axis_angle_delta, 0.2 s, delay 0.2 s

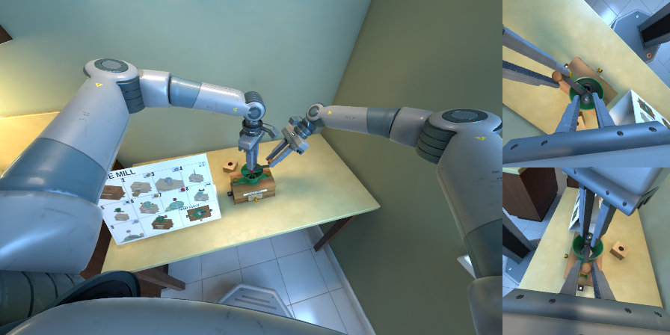R 643 16 184, -27 58 -77, 91 42 0, 27. L 608 92 195, 0 0 -100, -96 28 0, 32. Base. Camera 135 14 717, 65 11 -75, 17 -99 0

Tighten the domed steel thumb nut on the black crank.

right position: 0.0 0.0 0.0; rotation: -0.10 -0.97 0.23 0.1
left position: -0.1 0.0 0.0; rotation: 0.00 0.00 -1.00 29.7; gripper: 0.2
base: 0.0 0.0 0.0
